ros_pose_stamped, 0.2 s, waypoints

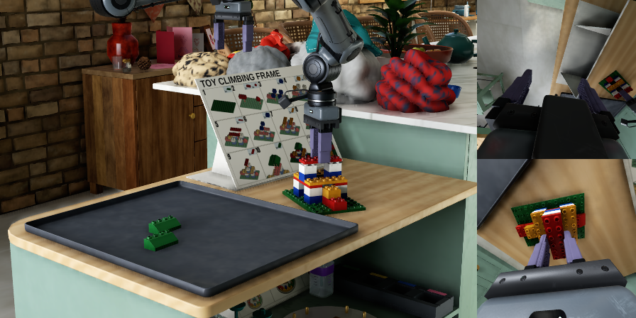R 391 -303 107, 0 -1 -100, 48 88 -1, 31. L 546 118 326, 0 0 -100, 0 -100 0, 94. Base. Camera -1076 -1389 540, 72 66 -24, 68 -74 0
right_pose: {position: {x: 0.3908, y: -0.3026, z: 0.1071}, orientation: {x: -0.245, y: -0.969, z: 0.003, w: 0.001}}
right_gripper: {position: 0.0308}
left_pose: {position: {x: 0.5459, y: 0.1181, z: 0.3259}, orientation: {x: -1.000, y: 0.000, z: 0.000, w: 0.000}}
left_gripper: {position: 0.0940}
base: {forward: 0.0000, left: 0.0000, turn_left: 0.000}

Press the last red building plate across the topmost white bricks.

right_pose: {position: {x: 0.3889, y: -0.3022, z: 0.0926}, orientation: {x: -0.242, y: -0.970, z: -0.001, w: -0.001}}
right_gripper: {position: 0.0205}
left_pose: {position: {x: 0.5459, y: 0.1179, z: 0.3258}, orientation: {x: -1.000, y: 0.000, z: 0.000, w: 0.000}}
